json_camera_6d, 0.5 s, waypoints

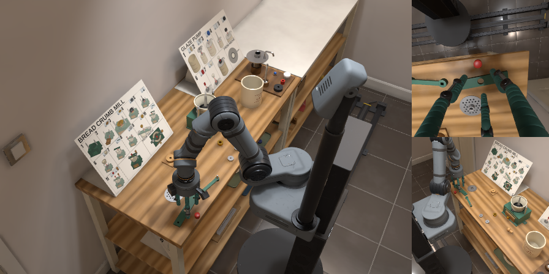R -72 274 1624, 0 67 74, 6 74 -67, 66. Base. Camera 1423, 0 -67 -74
{"arm": {"position": [-0.072, 0.274, 1.624], "rotation": [0.998, -0.042, 0.040, 0.058, 0.740, -0.670], "gripper": 0.066}, "base": [0.000, 0.000, 0.000]}

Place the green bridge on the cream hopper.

{"arm": {"position": [-0.073, 0.291, 1.644], "rotation": [0.999, -0.035, 0.034, 0.049, 0.740, -0.671], "gripper": 0.066}, "base": [0.000, 0.000, 0.000]}
